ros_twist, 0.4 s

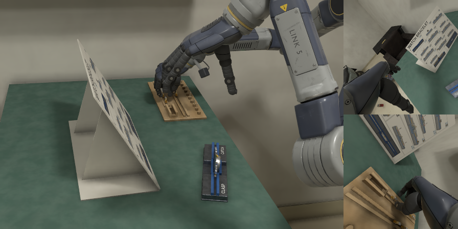R 605 -299 45, 14 -35 -93, 93 38 0, 7, tips 15 31 125, 15 62 126, 7 44 74, -10 40 66, -21 39 60. L 437 321 342, 0 0 -100, -100 0 0, 96, tips 15 12 123, 21 -106 124, 4 -106 125, -13 -107 122, -28 -104 102. Base. Camera 370 1132 676, 13 -89 -44, -99 -16 3

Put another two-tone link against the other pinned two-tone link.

right_twist: {linear: {x: 0.002, y: 0.002, z: -0.026}, angular: {x: 0.00, y: 0.00, z: 0.00}}
right_gripper: {position: 0.006}
right_thumb: {thumb_x: 0.000, thumb_y: 0.000, thumb_z: 0.000}
right_index: {index_x: 0.000, index_y: 0.000, index_z: 0.000}
right_middle: {middle_x: 0.000, middle_y: 0.000, middle_z: 0.000}
right_ring: {ring_x: 0.000, ring_y: 0.000, ring_z: 0.000}
right_little: {little_x: 0.000, little_y: 0.000, little_z: 0.000}
left_twist: {linear: {x: 0.000, y: 0.000, z: 0.000}, angular: {x: 0.00, y: 0.00, z: 0.00}}
left_gripper: {position: 0.096}
left_thumb: {thumb_x: 0.000, thumb_y: 0.000, thumb_z: 0.000}
left_index: {index_x: 0.000, index_y: 0.000, index_z: 0.000}
left_middle: {middle_x: 0.000, middle_y: 0.000, middle_z: 0.000}
left_ring: {ring_x: 0.000, ring_y: 0.000, ring_z: 0.000}
left_little: {little_x: 0.000, little_y: 0.000, little_z: 0.000}
cmd_vel: {linear: {x: 0.000, y: 0.000}, angular: {z: 0.000}}
